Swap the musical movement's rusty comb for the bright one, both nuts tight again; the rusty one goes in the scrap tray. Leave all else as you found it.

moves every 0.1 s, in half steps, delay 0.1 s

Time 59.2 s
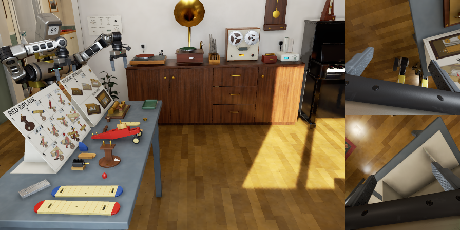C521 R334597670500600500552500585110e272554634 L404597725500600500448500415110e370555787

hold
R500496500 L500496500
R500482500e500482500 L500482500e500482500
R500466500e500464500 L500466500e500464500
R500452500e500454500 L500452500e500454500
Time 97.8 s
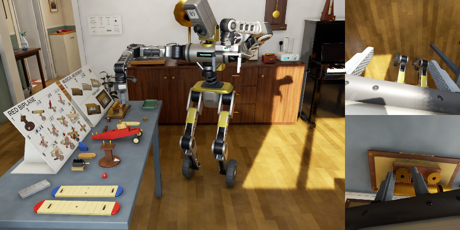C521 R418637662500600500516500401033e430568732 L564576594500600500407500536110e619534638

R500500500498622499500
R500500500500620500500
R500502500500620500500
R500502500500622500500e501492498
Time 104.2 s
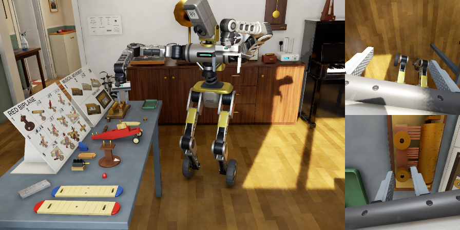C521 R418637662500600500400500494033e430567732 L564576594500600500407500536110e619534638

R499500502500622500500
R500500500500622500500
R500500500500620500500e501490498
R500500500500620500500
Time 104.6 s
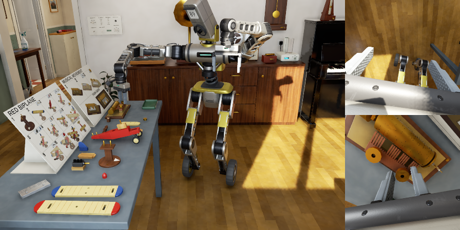C521 R418637662500600500433500574033e430567732 L564576594500600500407500536110e619534638

R500500500500620500500
R500502500500622500500
R500500500500622500500
R500500500500620500500
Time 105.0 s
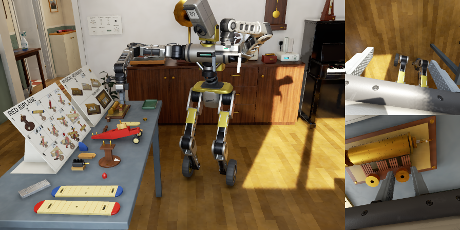C521 R417637662500600500516500599033e430566732 L564576594500600500407500536110e619534638

R500500500500620500500e501492498
R500500500500614500479
R501498498500572500500
hold
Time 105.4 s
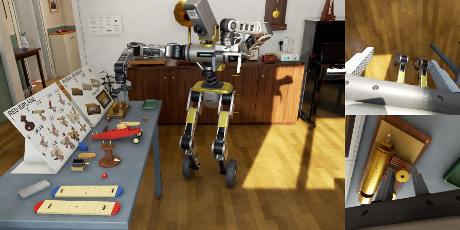C521 R417637662500600500580500561033e430565731 L564576594500600500407500536110e619534638

R500500500500504500500
hold
hold
hold
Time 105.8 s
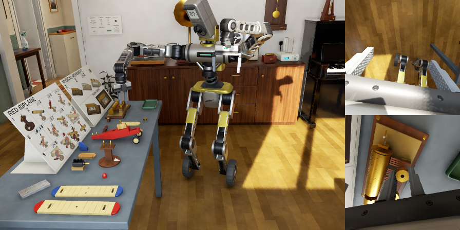C521 R418637662500600500586500551023e430565731 L564576594500600500407500536110e619534638

hold
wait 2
R500500500500450500500
R500500500500402500500
R500500500500382500500
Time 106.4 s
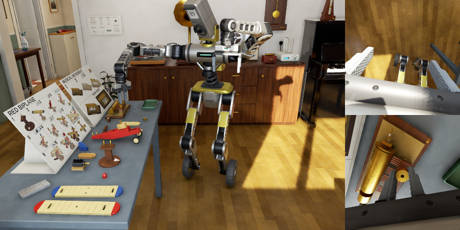C521 R418637662500600500571500570023e430565731 L564576594500600500407500536110e619534638

R500500500500382500500e500498503
R500500500500380500500
R500500500500380500500
R500500500500380500500
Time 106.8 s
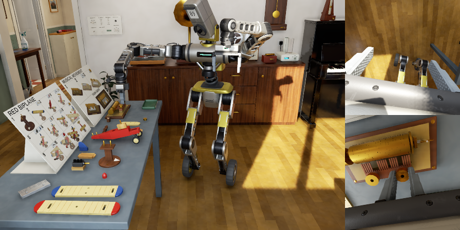C521 R418637662500600500491500600023e430566732 L564576594500600500407500536110e619534638

R500500500500380500500
R500500500500382500500e500500500
R500500500500382500500
R500500500500380500500
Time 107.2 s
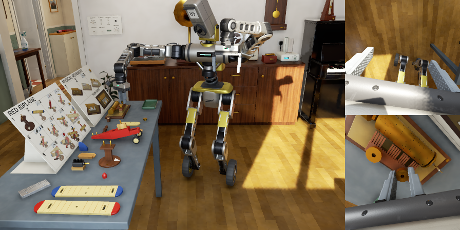C521 R418637662500600500425500566023e430567732 L564576594500600500407500536110e619534638

R500500500500380500500
R500500500499380502500e500498500
R500500500499380502500
R500500500500380500500
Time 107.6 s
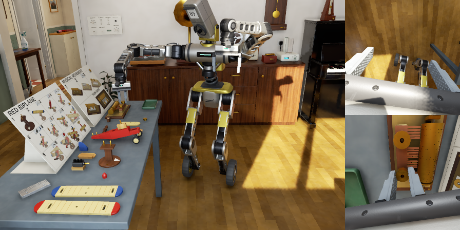C521 R417637662500600500404500473023e430567732 L564576594500600500407500536110e619534638

R500500500500382500500
R500500500500382500500
R500500500500380500500e500500500
R500500500499380502500
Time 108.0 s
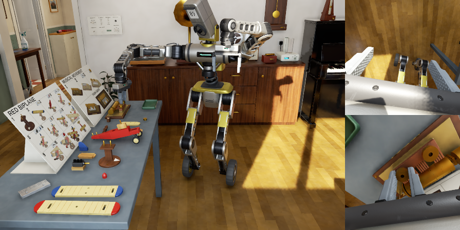C521 R417637662501600500460500408023e430568732 L564576594500600500407500536110e619534638

R500500500499380502500
R500500500500380500500
R502500501500380500500e501494498
R502498501499382502500
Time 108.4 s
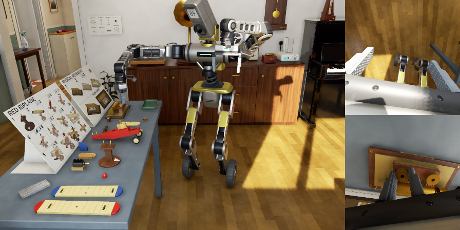C521 R417637662500600500535500406023e430569732 L564576594500600500407500536110e619534638

R500496500500390500500
R500496500501430498500
R500498500500474500500
hold
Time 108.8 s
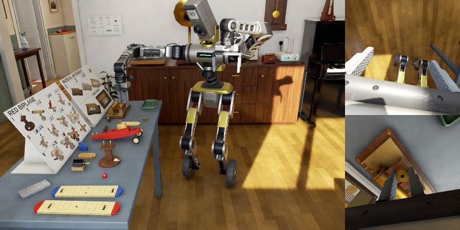C521 R417636662500600500589500454023e430568732 L564576594500600500407500536110e619535638

hold
R500486500500500500500
R503472500500506500500
R518466499500546500500
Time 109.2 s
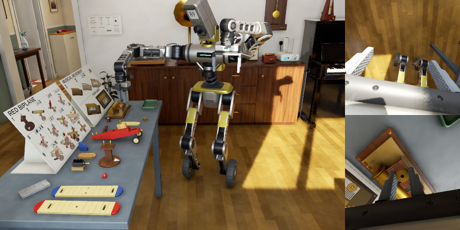C521 R417635662500600500590500456023e430568732 L564576594500600500407500536110e619535638

R534470499500588500500
R545482497500608500500
R551494497501612498500e501490496
R549510495501612498500e501492496
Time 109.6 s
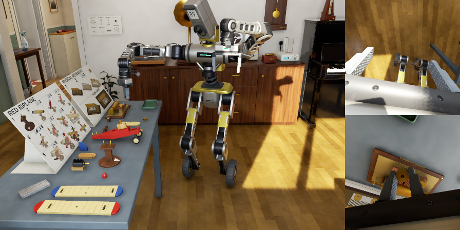C521 R425629662500600500546500411023e430566734 L564576594500600500407500536110e619535638

R544526496500612500500e501498493
R534540499500612500500
R523548500498612499500
R514550498498612499500
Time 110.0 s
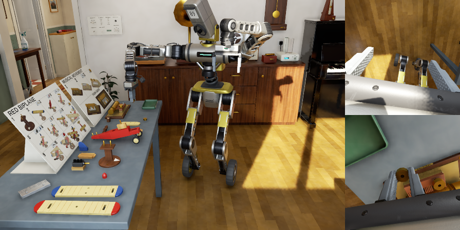C521 R434635661500600500466500406023e430566732 L564576594500600500407500536110e619534638

R507550498500614500500
R503544500500614500500e501506493
R502534501500604500500
R500520500500566500500
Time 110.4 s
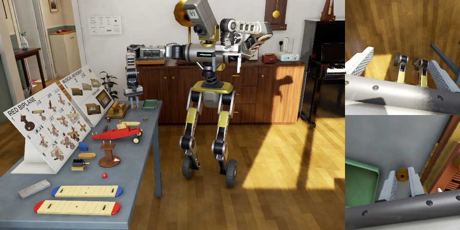C521 R435645661500600500408500462023e430569730 L564576594500600500407500536110e619534638

R500510500
R500504500499504502500
hold
hold
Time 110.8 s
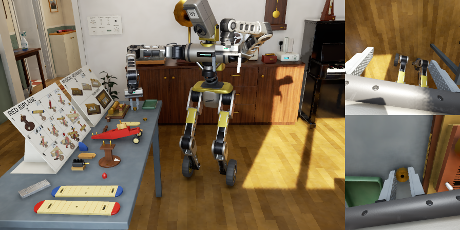C521 R435648661500600500402500480023e430569729 L564576594500600500407500536110e619534638

R499500502500500500515
hold
hold
hold
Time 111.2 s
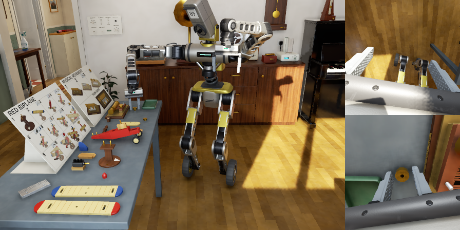C521 R435648661500600500402500480038e430569730 L564576594500600500407500536110e619534638

R498498499
R500484500
R501468498500508500500
R498460499500548500500
R495458496501590498500
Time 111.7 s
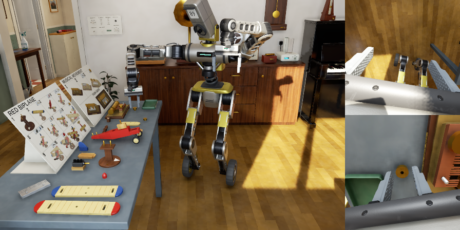C521 R435643661500600500401500487038e430569730 L564576594500600500407500536110e619534638

R492460494501612498500e502480497
R487460490500616500500
R483464486500616500500
R478472483500616500500
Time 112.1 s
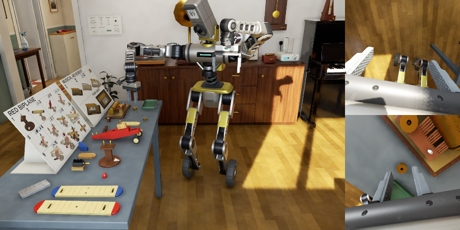C521 R433634660500600500422500563038e430565731 L564576594500600500407500536110e619534638

R472480478500618500500
R469486475500618500500
R466492476500616500500e507490472
R467496474500616500500e508490468
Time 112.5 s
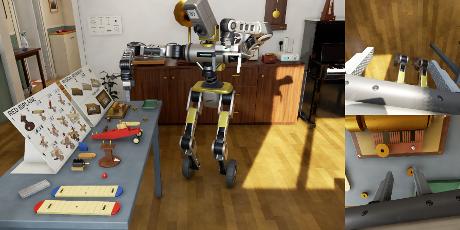C521 R427630655500600500498500600038e431564727 L564576594500600500407500536110e619534638

R464496474500616500500e508496468
R466500476500616500500e509496466
R467502477500616500500
R473500479500608500500
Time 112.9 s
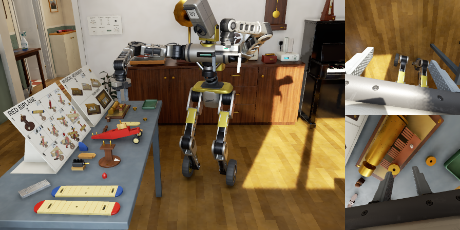C521 R419630649500600500574500567038e433563720 L564576594500600500407500536110e619534638

R484500488500568500500
R494500495500526500500
hold
hold
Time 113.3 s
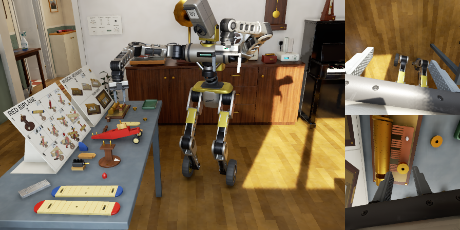C521 R416630647500600500595500530038e434563716 L564576594500600500407500536110e619534638

R502516501499510502500
R502530501499522502500
R502534501500528500500
R501528498500526500500
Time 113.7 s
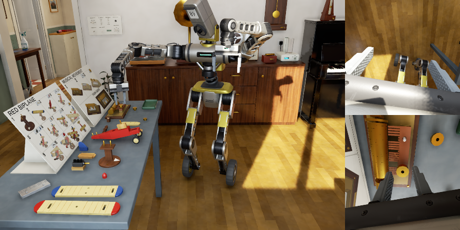C521 R417634647500600500598500520038e434564716 L564576594500600500407500536110e619534638

R501518498500516500500
R500512500
hold
hold
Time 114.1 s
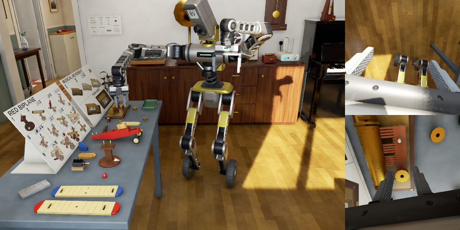C521 R417638647500600500599500511038e434565715 L564576594500600500407500536110e619534638

R500498500500500500474
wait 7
R502498501
hold
hold
R502498501500452500500
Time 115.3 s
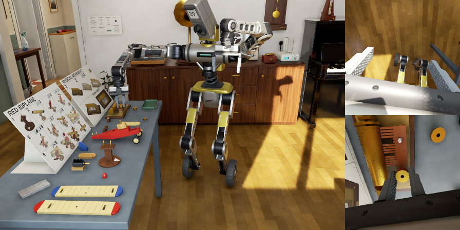C521 R417638647500600500599500511024e434565715 L564576594500600500407500536110e619534638

R502498501500402500500
R502498501500382500500
R502498501502380501500
R502498501502380501500e501496498
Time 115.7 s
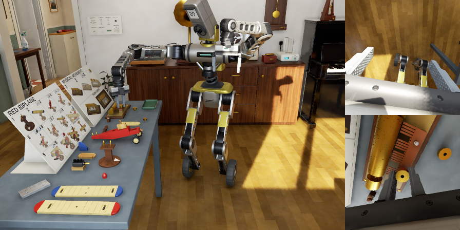C521 R417638647500600500578500562024e434567716 L564576594500600500407500536110e619534638

R502498501500380500500
R502498501500380500500
R502498501500380500500
R502498501500382500500
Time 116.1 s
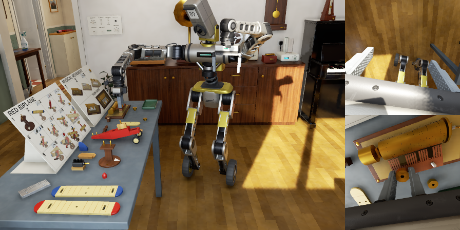C521 R417638647500600500502500600024e434567716 L564576594500600500407500536110e619534638

R502498501500382500500
R502498501500380500500
R502498501500380500500
R503498500500380500500e500500500
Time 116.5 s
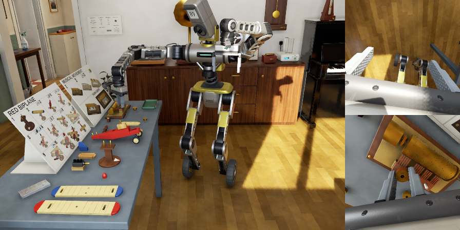C521 R417638647500600500424500565024e433569716 L564576594500600500407500536110e619534638

R503498500500382500500
R503498500500382500500
R503498500500380500500
R503498500500380500500
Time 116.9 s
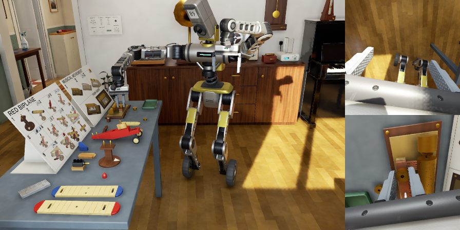C521 R417638647500600500401500484024e433569716 L563576594500600500407500536110e619534638

R503498500499380502500e500494500
R503498500499380502500
R503498500502380501500
R503498500500380500500
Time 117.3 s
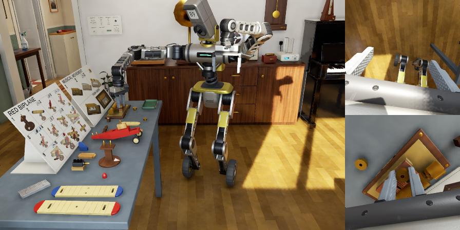C521 R417638647500600500441500419024e433569716 L564576594500600500407500536110e619535638

R503498500500380500500
R503498500500382500500
R503498500500382500500
R503498500500380500500
